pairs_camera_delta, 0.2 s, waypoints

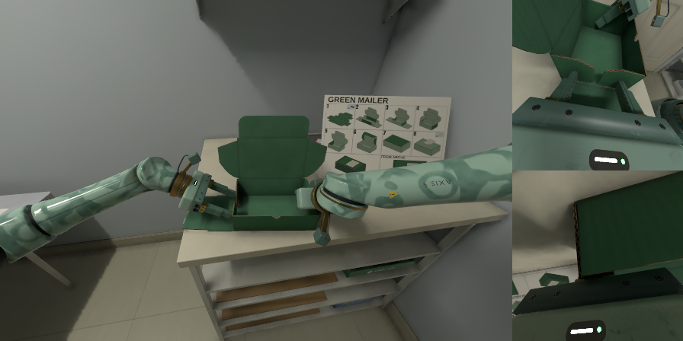R 152 90 499, -1 24 97, -100 1 -1, 9. L -74 91 481, 88 39 28, 1 57 -82, 70. Base. Head 6 34. Camera 1213, 0 -83 -56

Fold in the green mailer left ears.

R: position x=+0 y=+0 z=+1 rotation rx=+0.3 ry=-0.1 rz=-0.3 grip=-9 | L: position x=+29 y=+8 z=+0 rotation rx=+0.4 ry=+2.1 rz=-3.2 grip=+1 | base forward=+0 left=+0 turn_left=+0.0
